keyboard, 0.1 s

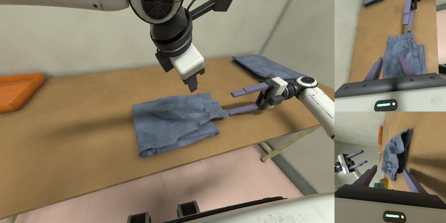R 275 313 347, -96 26 -9, 26 97 3, 96. L 68 191 326, 32 79 52, 44 37 -82, 56. Base. Head -10 46. Camera 1186, 0 72 69, 100 0 0

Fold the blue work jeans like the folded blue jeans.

R> a5
